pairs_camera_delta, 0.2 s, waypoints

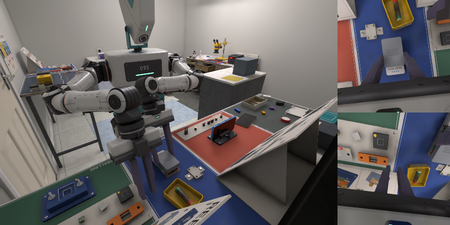R -59 216 436, 18 96 21, 80 -27 53, 21. L -17 159 576, 22 96 19, -81 29 -51, 55. Base. Camera 457, -1 -88 -48

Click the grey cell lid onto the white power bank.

R: position x=+0 y=+0 z=+0 | L: position x=+1 y=+10 z=+7 rotation rx=-0.1 ry=-0.2 rz=+0.4 grip=-10 | base forward=+0 left=+0 turn_left=+0.0
